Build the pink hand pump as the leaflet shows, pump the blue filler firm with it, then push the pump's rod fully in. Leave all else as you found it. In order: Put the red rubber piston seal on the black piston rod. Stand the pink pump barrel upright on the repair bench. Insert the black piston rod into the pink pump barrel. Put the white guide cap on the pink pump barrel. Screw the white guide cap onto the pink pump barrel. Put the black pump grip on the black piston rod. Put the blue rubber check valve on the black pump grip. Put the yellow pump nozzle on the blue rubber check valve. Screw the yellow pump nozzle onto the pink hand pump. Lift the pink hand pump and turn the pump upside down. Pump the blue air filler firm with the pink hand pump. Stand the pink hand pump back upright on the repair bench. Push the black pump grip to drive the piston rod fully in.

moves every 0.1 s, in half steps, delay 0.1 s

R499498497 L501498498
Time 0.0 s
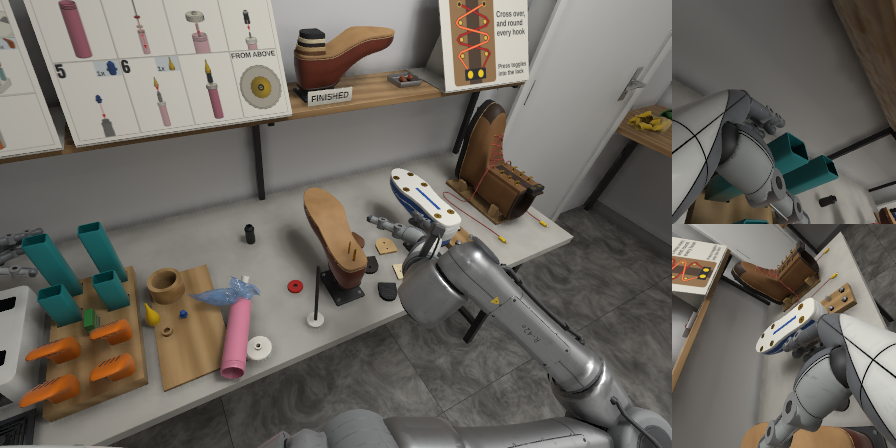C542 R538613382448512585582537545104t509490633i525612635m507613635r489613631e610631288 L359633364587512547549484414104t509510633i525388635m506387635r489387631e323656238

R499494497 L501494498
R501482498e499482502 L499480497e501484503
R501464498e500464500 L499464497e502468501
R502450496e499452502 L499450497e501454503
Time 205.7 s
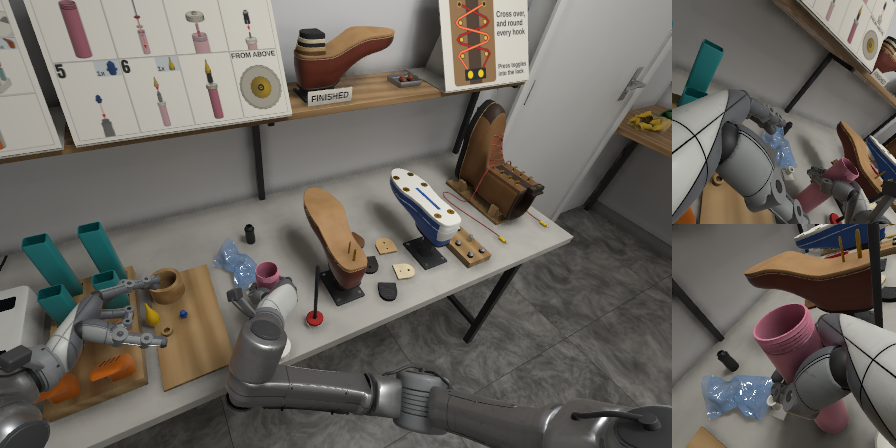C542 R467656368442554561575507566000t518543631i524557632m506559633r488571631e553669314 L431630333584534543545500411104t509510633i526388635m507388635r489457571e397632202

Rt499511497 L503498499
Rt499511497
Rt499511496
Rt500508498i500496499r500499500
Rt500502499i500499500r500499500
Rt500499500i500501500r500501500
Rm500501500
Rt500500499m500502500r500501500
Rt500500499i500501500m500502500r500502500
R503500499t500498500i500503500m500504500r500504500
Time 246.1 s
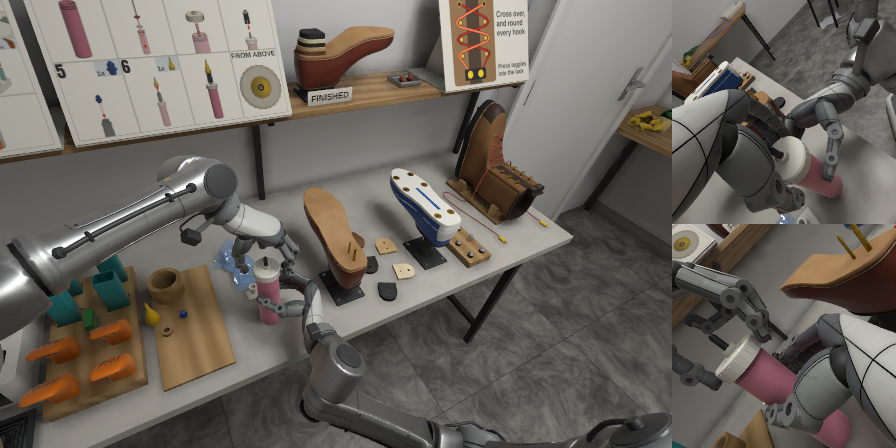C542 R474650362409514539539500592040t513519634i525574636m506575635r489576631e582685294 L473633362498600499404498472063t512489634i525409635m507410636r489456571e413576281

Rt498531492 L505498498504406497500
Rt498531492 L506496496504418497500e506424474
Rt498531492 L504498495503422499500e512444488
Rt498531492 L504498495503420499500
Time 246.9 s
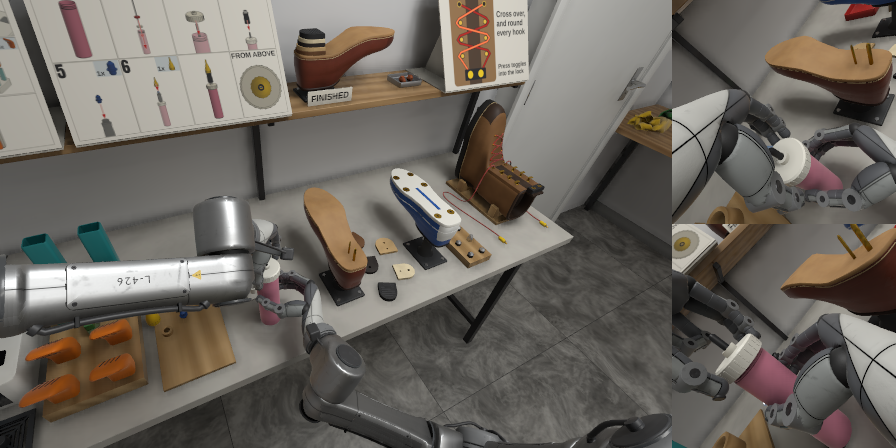C542 R474650362409514539539500592040t513519634i525574636m506575635r489576631e582685294 L473633362501600499500499400063t512489634i525409635m507410636r489456571e412558274

Rt497531492 L504498502501390503500e572488569
Rt497531492 L504498502501388503500
Rt497531492 L502496501500388504500e591488571
Rt497531492 L503498499498398504500
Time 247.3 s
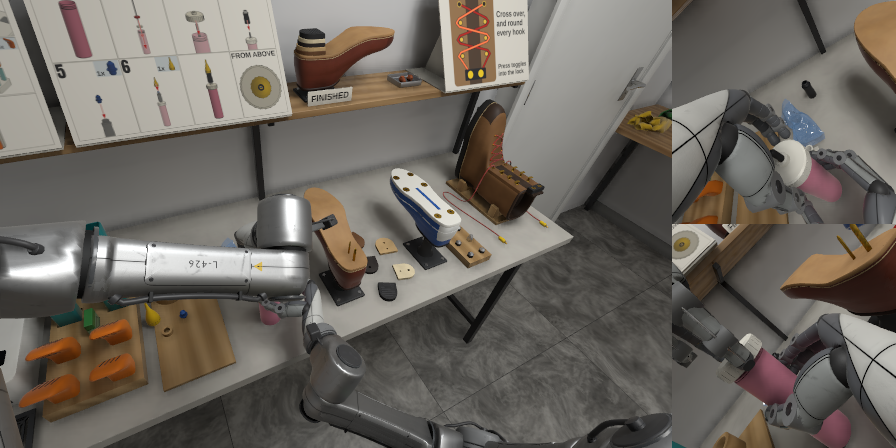C542 R475650362409513539539500592040t513519634i525574636m506575635r489576631e581685294 L474633362502600500571499430063t512489634i525409635m507410636r489456571e424556286

Rt497531492 L503498499498416504500
Rt497531492r500496499 L501498498498440504500t501497500i500503500m500504500
Rt497531492 L501498498498468504500t501495500i500505500m500505500
Rt497531492 L502498496499488502500i500505500m500505500
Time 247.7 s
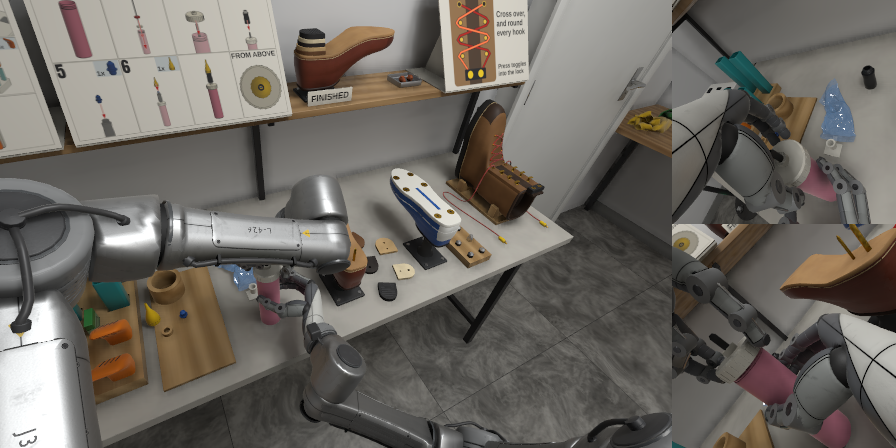C542 R475650362409513539539500592040t513519634i525574636m506575635r489576631e581685293 L474633363500600500597500476060t512488634i525411635m507412636r489456571e438556295

Rt497531492 Lt501496500i500505500m500505500
Rt497531492 Lt501496500i500505500m500505500
Rt497531492 Lt501496500i500505500m500506500
Rt497531492 Lt500501500i500505500m500500499
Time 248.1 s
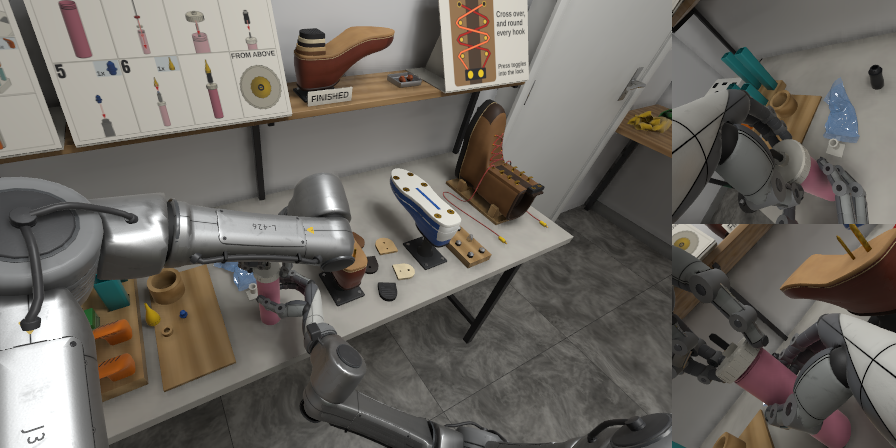C542 R475650362409513539539500592040t513519634i525574636m506575635r489576631e582685293 L474633362500600500598500478051t513484634i526417635m507416636r489456571e439556296

Rt496531492 L501498498500512500500t500495500i500502500m500503499e497494496
Rt496531492 L501498498500534500500t501483498i499506499m500508498r500500498
Rt496531492 L502498496500562500500t502472494i499511498m499513497r500500497
Rt496531492 L500498496500588500500t502470493i499513497m499515496r500500497
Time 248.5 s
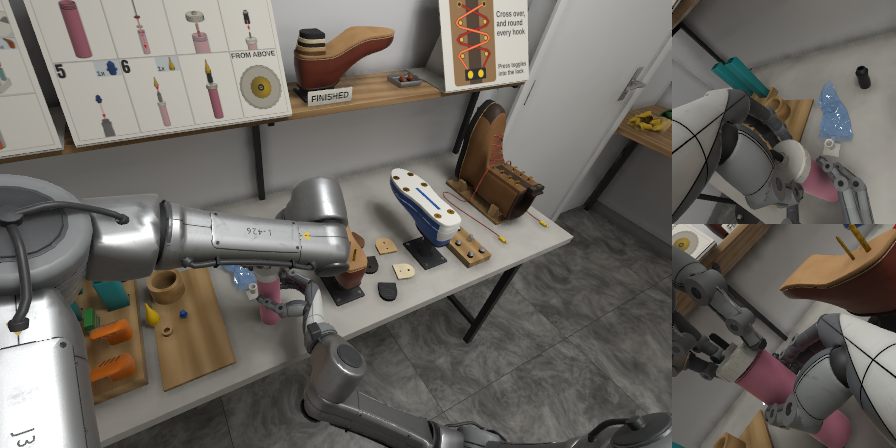C542 R475650362409513539539501592040t513519634i525574636m506575635r489576631e582685293 L474633363500600500593500463048t513482634i525419636m507417635r489456570e438555295

Rt496531492 L498498495501604498500t502470493i499515497m499517496r500500497e416506439
Rt496531492 L498498495501610498500t502471493i498516497m500517495r500500497
Rt496531492 L500498496501614498500t502471493r500500497e418518431
Rt496531492i499485496 L500498496501612498500t502470493r500499497
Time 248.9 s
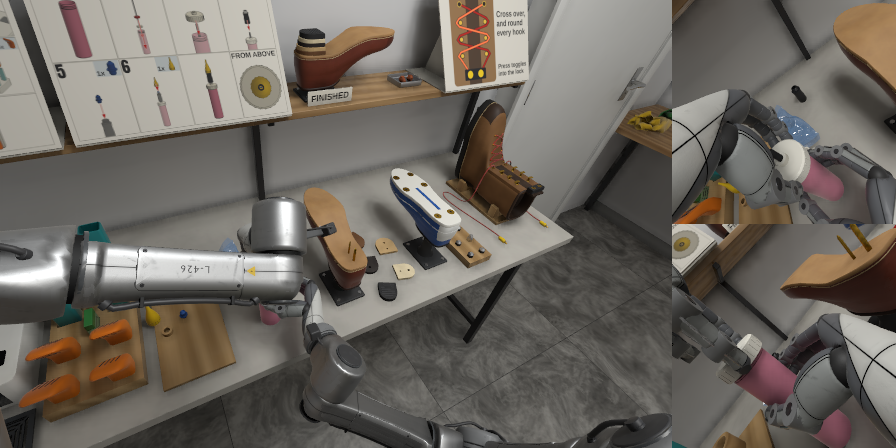C542 R475650362409513539539500592040t513519634i525574636m506575635r489576631e582685294 L474633362499600499544500410047t513482634i526419635m507418636r489456566e423556284

Rt496531492 L498498495501612498500t502470492i499515497r500499497e446508442
Rt496531492 L498500495499610497500t502470492r500499497
Rt496531492 L497498496499600497500t502470492r500499497e498464477
Rt496531492 L498498499502586496500t502471493
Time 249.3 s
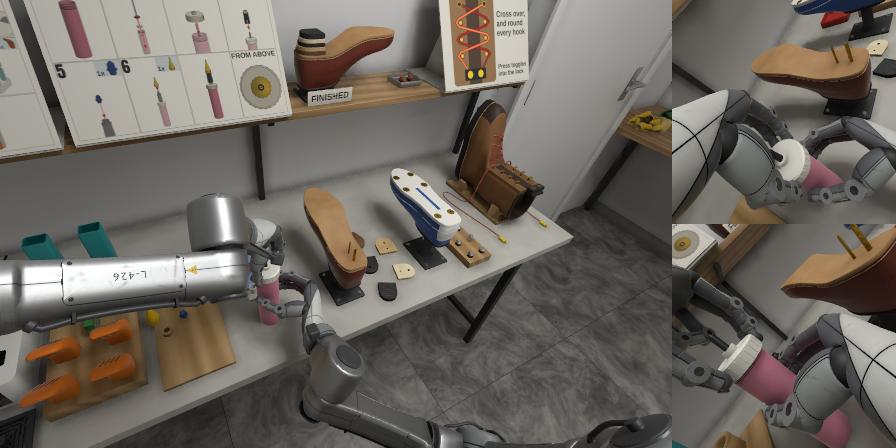C542 R474650362409514539539500592040t513518634i525574636m506575635r489576631e582685294 L474634361498600499466499406046t513481634i526419635m507418635r489455562e412557273

Rt496531492 L499498502502572496500t502471493r500499499e495522506
Rt496531492 L500498500500572500500t502471493r500499499e477588516
Rt496531491m501492497 L498498499497584501500t502470493e481624531
Rt496531491 L498498499496598498500t502470493
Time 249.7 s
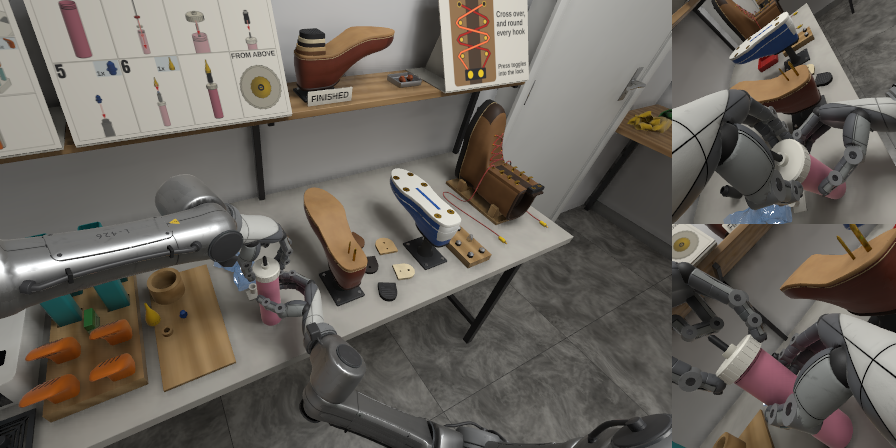C542 R475650362409514539539500592040t513519634i525574636m506575635r489576631e581685294 L473633362498600501422499438047t513481634i526419635m507418635r489454560e411560273

Rt495531491 L501498498496608498500t502470493
Rt495531492 L503498499498608499500t502470493e561556577
Rt495531492 L503498499498594499500t502470493
Rt495531492 L501498498497574501500t502470493
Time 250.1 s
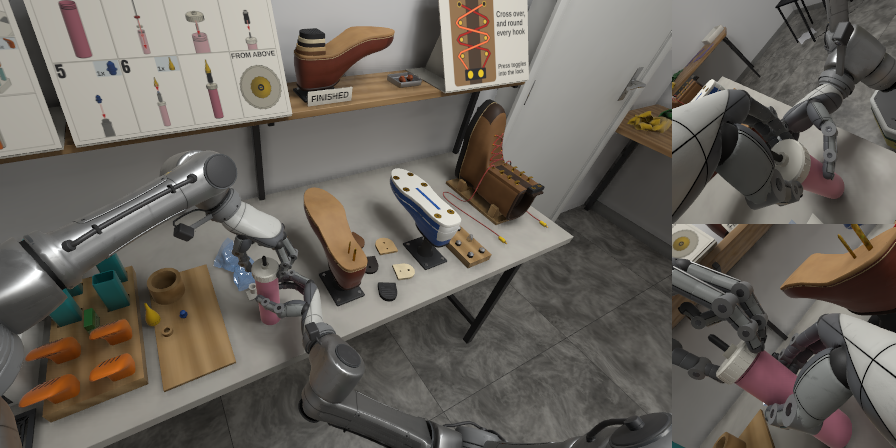C542 R474650362409514539540501592040t513519634i525574636m507575635r489576631e581685293 L473633362500600502401500514047t513482634i526419635m507418635r489454560e418580287

Rt495530492 L501498498497544501500t502470493
Rt495531492 Lt502470493
Rt495530492 Lt502470493
Rt495530492 Lt502470493
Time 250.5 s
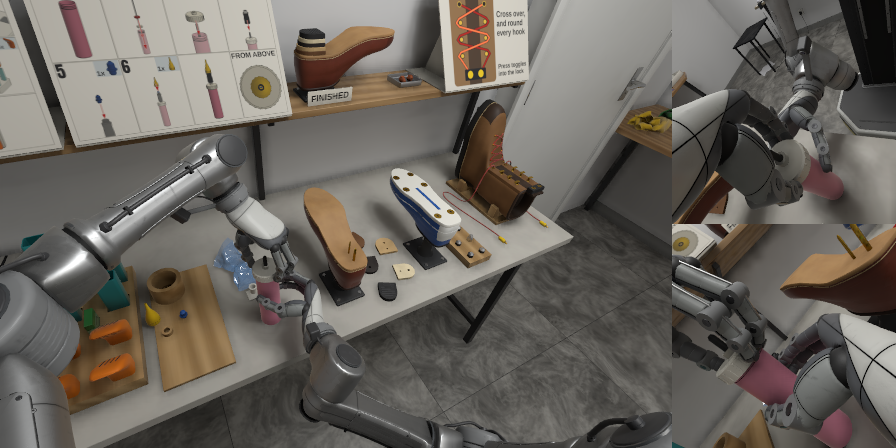C542 R474650362409514539539501592040t513519634i525574636m507575635r489576631e581685293 L473634362501600500405501533046t513481634i526419635m507418635r489454560e423582291

Rt495530492 Lt501477495i498511498m500512497
Rt495531492 Lt500492499i499504499m500504499
Rt495531492 Lt500501500i500499500m500499500
Rt495530492
Rt495530492 Lt500501500
Rt495530492 Li500499500m500499500
Rt495531492 Lt500503500i500498500m500498500
Rt495531492 Lt499506500i500494500m500494500r500501503
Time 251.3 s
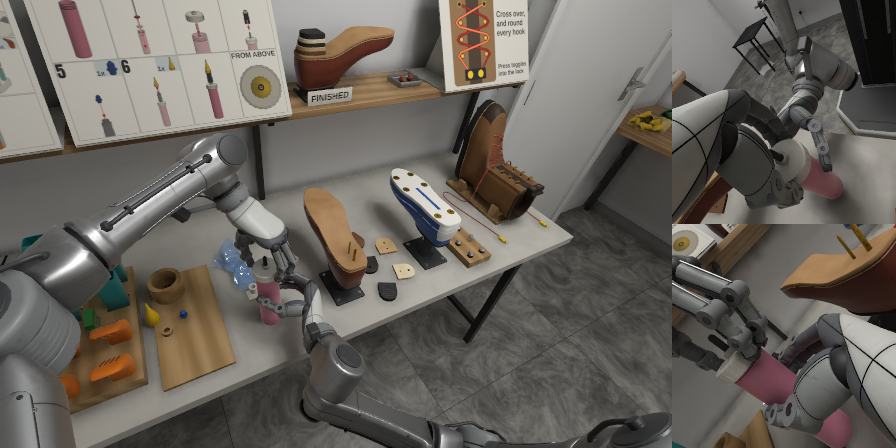C542 R475650362409514539539501592040t513519634i525574636m507575635r489576631e582685293 L473633362500600500405500532052t513484634i526416636m507415636r489454560e423581292

Rt495531492 Lt499504500i499494500r500502506
Rt495531492 Lt500501500i499497500m500498500r500503507
Rt495531492 L502498496500498500500t500500499i499498500m500499500r500502507
Rt495531492 L502498496500478500500t500501500r500501505
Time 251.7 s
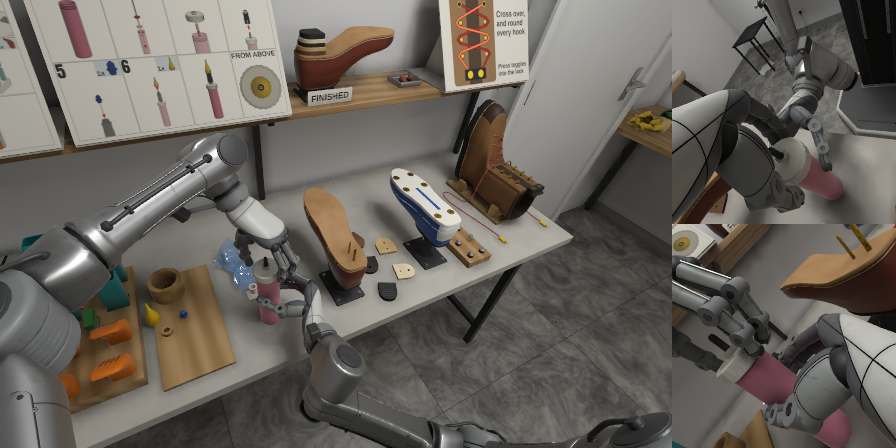C542 R475650362409514539539500592040t513519634i525574636m507575635r489576631e582685293 L473633362500600500405500532061t512488634i526411636m507410636r489456567e424581292

Rt495531492 L502498496500454500500e466488469
Rt495531492r501496499 L500498496502424501500i500499500r500500502
Rt495531492 L502498496502402501500e439460432
Rt495531492 L502496496503394499500
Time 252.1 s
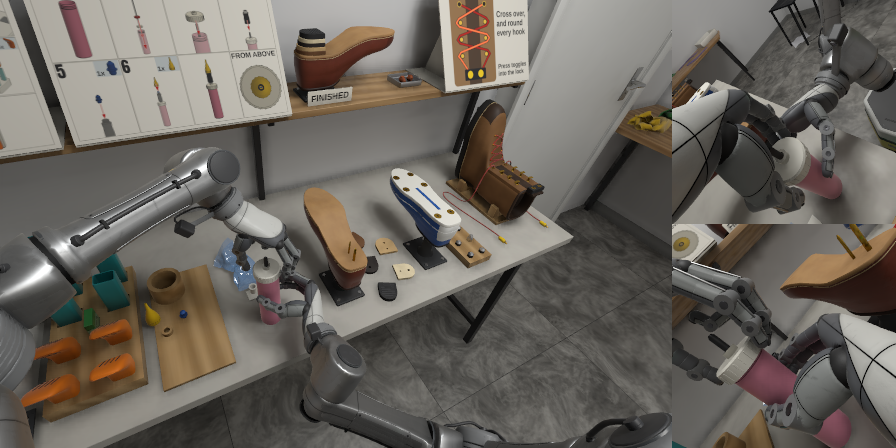C542 R475650362409513539539500592040t513519634i525574636m507575635r490576631e582686294 L473634362499600500400499493063t512489634i525410636m507410636r489457571e417579285

Rt496531492 L504496497503398499500
Rt496531492 L504496497503406499500e491412458
Rt496531492 L504498497503416499500
Rt496531492 L504496497503422499500e514432484
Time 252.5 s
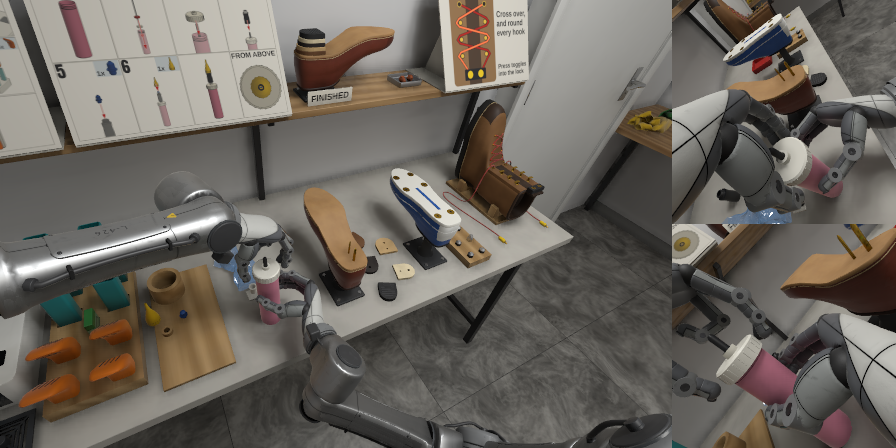C542 R475650362409513539539500592040t513519634i525574636m507575635r490576631e582685293 L473633362498600499434498425063t512489634i525409636m507410636r489457571e411559273

Rt496531492 L506500496503422499500
Rt496531492 L505498498503418499500
Rt496531492 L504498500503412499500e509514519
Rt496531492 L504498500504402500500
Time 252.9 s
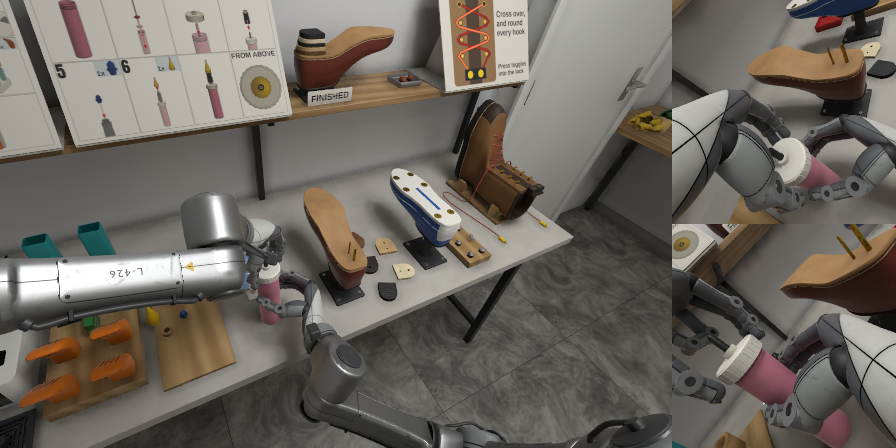C542 R475650362409513539539500592040t513519634i525574636m507575635r490576631e582685294 L473633362500600499479499402063t512489634i525409636m507410636r489457571e412556272

Rt496531492 L506498501504394502500e549498556
Rt496531492 L504498502501390503500
Rt496531492 L504498502499388502500e583484572
Rt496531492 L504498502499388502500
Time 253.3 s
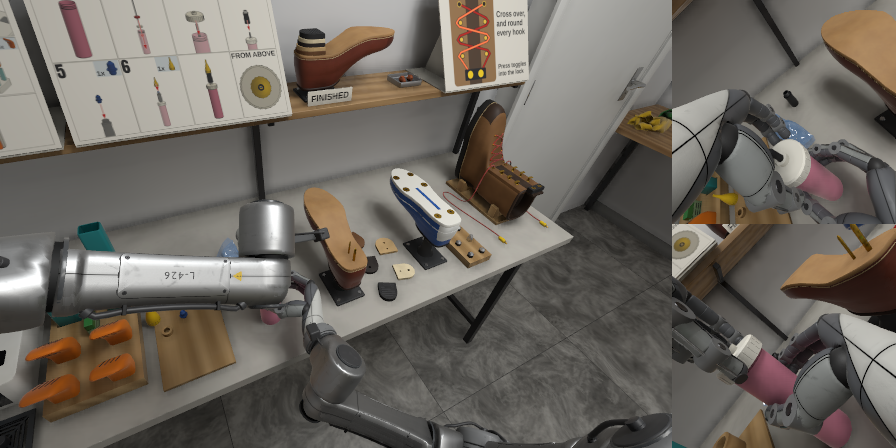C542 R475650362409513539539500592040t513519634i525574636m507575635r490576631e582685293 L474633362501600500552500415063t512489634i525409636m507410636r489457571e420556282

Rt496531492 L502496501500394504500
Rt496531492 L501496498498412504500e577500553
Rt496531492 L501498498498436504500t500498500i500502500m500503500
Rt496531492 L501498498498464504500t501496500i500505500m500505500
